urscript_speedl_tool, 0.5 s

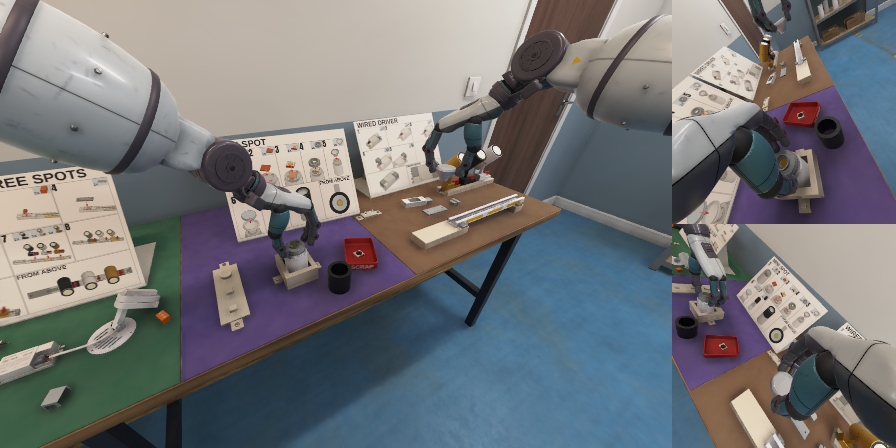R 283 226 600, 0 100 0, -82 0 58, 41, tips 22 26 154, 33 88 154, 9 88 154. L -96 360 454, 1 100 -1, -69 0 -73, 50, tips 21 -22 153, 34 -93 155, 9 -93 154. Base. Camera 1261, 0 56 83, 100 0 0

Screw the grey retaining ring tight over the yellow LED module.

speedl(in_tool([0.000, 0.000, 0.000, 0.00, 0.00, 0.00]), a=5) # right
rq_move(198) # right
set_thumb([-0.003, 0.000, 0.000]) # right
set_index([0.000, 0.000, 0.000]) # right
set_middle([0.000, 0.000, 0.000]) # right
speedl(in_tool([0.000, 0.000, 0.000, 0.00, 0.00, 0.00]), a=5) # left
rq_move(149) # left
set_thumb([0.000, 0.000, 0.000]) # left
set_index([0.000, 0.000, 0.000]) # left
set_middle([0.000, 0.000, 0.000]) # left
set_base([0.000, 0.000, 0.000])
